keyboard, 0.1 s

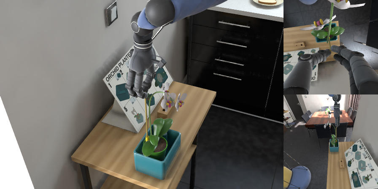R -30 832 1028, -4 100 -4, -60 -5 -80, 2, tips 0 -10 175, 15 9 175, -15 20 178. Base. Camera 1206, -3 64 77, 100 4 0

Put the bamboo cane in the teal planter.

> f2 x1
